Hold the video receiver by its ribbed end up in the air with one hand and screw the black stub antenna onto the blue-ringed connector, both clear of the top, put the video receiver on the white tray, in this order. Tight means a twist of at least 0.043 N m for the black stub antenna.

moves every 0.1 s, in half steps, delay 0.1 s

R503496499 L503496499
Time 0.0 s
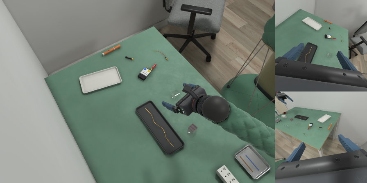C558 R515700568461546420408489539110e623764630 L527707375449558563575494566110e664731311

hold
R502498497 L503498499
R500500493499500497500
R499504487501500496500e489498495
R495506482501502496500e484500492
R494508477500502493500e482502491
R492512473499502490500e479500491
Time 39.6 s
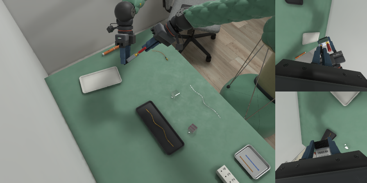C558 R476712421496580440533557575043e540681564 L497697427423562486442422477009e636597381

L503496502502500501506
hold
hold
hold
L504496498519486503500
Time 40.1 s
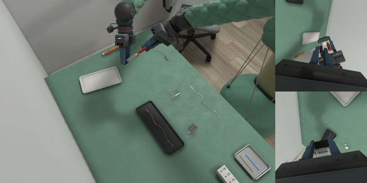C558 R476712421496580440533557575043e540681564 L497697428423562486442422476015e636597381

L504496498553458511500e477542463
L502498497579436514500
L503500499588428515500
L502498497590428516500
L503496499589430518500e475570447
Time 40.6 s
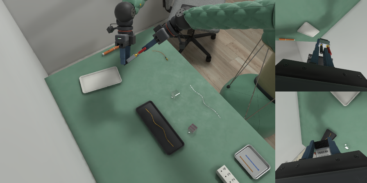C558 R476712421496580441534557575043e540681564 L497697428423563486473449418015e634605370

L504496501592428517500
L504496501588428515500
L503498499591428515500
L503498499590428516500e474578459
L503498499592428517500
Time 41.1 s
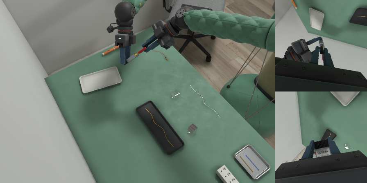C558 R476712421496580440533557575043e540681564 L498697428424563487537526411015e631620356

L503496499590428516500
L503498499590428516500e477584470
L503496499587428517500
L503496502590428516500
L503498499590426516500
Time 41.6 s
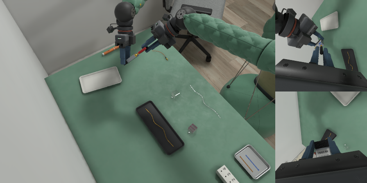C558 R476712421496580440533557575043e540681564 L498697428423563487564576492015e628638346

L502498497590428516500e482588481
L503498499589428518500
L503496499590428516500
L502496501590426516500
L503496499587428517500
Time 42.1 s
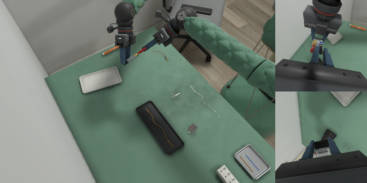C558 R476712421496580440533557575043e540681564 L497697428423563488528551582015e624659340

L503498502590428516500e481598504
L503498499592426517500
L503496499587428517500
L503498499590426516500
L502498501590428516500e485600523
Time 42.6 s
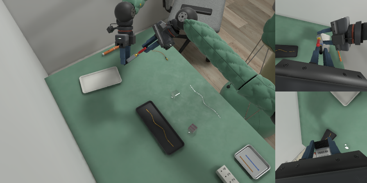C558 R476712421496580440533557575043e540681564 L498697428423562487465475590015e621682339

L503498499590428516500
L503496499590426516500
L503498499590426516500
L502498501587428517500e485598548
L503498499568442514500
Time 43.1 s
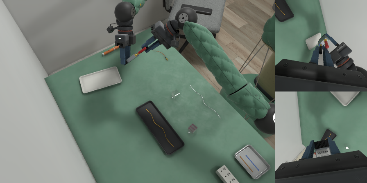C558 R476712421496580440534557575043e540680564 L497697427423562487437423509015e618707346

L503496499534470506500
hold
hold
L503498499499500502500
L503498499
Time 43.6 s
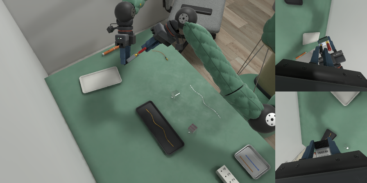C558 R476712421496580440533557575043e540681564 L497697427423562486441422478015e617717351

hold
L503496499500500500494
hold
hold
L504496501500500500496
hold
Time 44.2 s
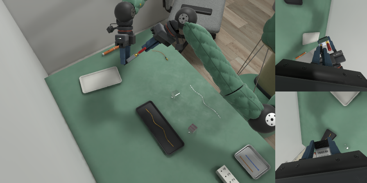C558 R476712421496580440534557575043e540681564 L497697428423562486441422478009e617717351

hold
L503496499481516497497
L503496499448544492500
L503494499421566486500
L504494501412572485500
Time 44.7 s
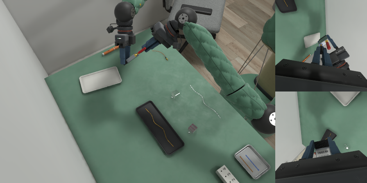C558 R476712421496580440534557575043e540681564 L497697428422562486437423509009e617712349

L504494501409574485500e506402473
L504496501412572485500
L503494499409574485500
L503494499411572487500
L503496499411572487500e507414497
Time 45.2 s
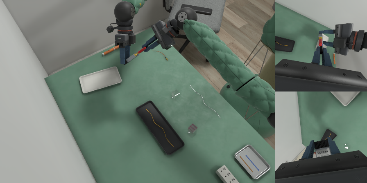C558 R476712421496580440534557575043e540682564 L497697428423562487465475590009e620687340

L504496501412572485500
L504494501412572485500
L503496502411574487500
L502494501411574487500
L503494499412574485500e506422520
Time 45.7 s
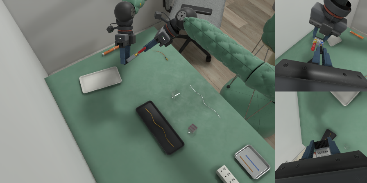C558 R476712421496580440533557575043e540681564 L497697427423562487528551581009e624663340

L504494501412574485500
L504494501412574485500
L503496502412574485500
L503496502412572485500
L504496501410574484500e500438540
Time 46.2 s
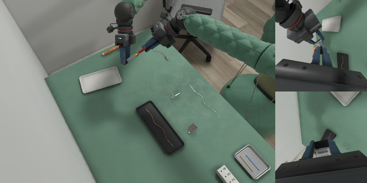C558 R476712421496580440533557575043e540681564 L497697427423563487564576491009e627642344

L504496501412572485500
L504496501412574485500
L504496501412572485500e500446548
L504496501412572485500
L503494502410572484500
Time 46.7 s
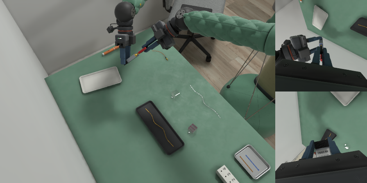C558 R476712421496580440533557575043e540681564 L497697427423562486537526411009e630623354

L504496501410572484500
L504496501410572484500e499454559
L504496501412572485500
L504494501409574485500
L504496501412572485500e498462568
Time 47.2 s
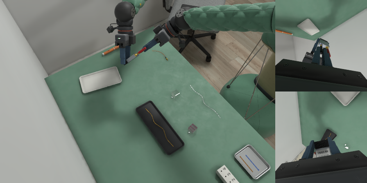C558 R476712421496580440534558575043e540681564 L497697427423562486474449418009e633607368

L504496501409574485504
L504496501427558488500
L504494501461530494500
L504496498
hold
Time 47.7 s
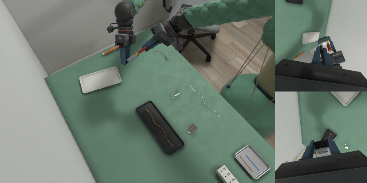C558 R476712421496580440534558575043e540681564 L497697428423562486442422477009e636597381

hold
hold
hold
hold
hold
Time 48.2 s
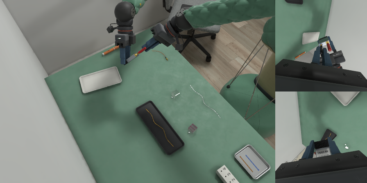C558 R476712421496580440534557575043e540681564 L497697428423562486442422477009e636597381

hold
hold
L506494499500500500510
L506494499500500500506
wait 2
L512490501
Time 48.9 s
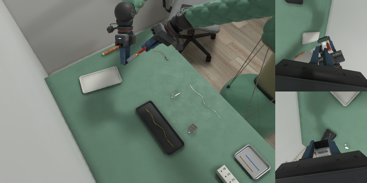C558 R476712421496580440533557575043e540681564 L498697427423562486442422477015e636597381

L529476503
L549460506
L564448509
R492502502502498504500 L567446511e535466502
R470518506506496509500 L558452510
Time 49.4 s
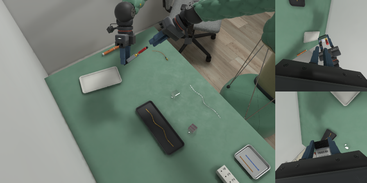C558 R476712421496580441533557575043e540681564 L508689429423562486442422477015e643591380

R449534512512492515500 L539470506
R432546515517490521500 L518488502
R426548514522486529500
R424548517522486532500 L501496498
R427542516522486532500
